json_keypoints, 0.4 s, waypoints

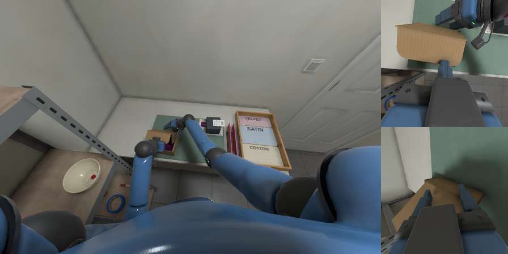R 649 83 109, 27 63 -73, 4 -76 -64, 68. L 482 124 206, 54 -17 -82, -30 -95 0, 0. Base. Head -7 55. Camera 102 -9 896, 57 -7 -82, -12 -99 0
{"right": {"points": [616.7, 7.4, 196.8, 647.3, 116.4, 137.5, 650.4, 49.1, 80.8]}, "left": {"points": [416.6, 143.8, 304.4, 478.8, 114.1, 205.7, 484.8, 133.2, 205.7]}, "base": [0.0, 0.0, 0.000], "head": [-0.121, 0.959]}

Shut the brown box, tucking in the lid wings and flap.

{"right": {"points": [615.6, 8.9, 196.9, 644.2, 118.0, 136.8, 650.0, 50.3, 80.9]}, "left": {"points": [413.5, 145.5, 260.7, 488.7, 110.7, 173.3, 495.0, 130.7, 173.3]}, "base": [0.0, 0.2, 0.001], "head": [-0.120, 0.959]}
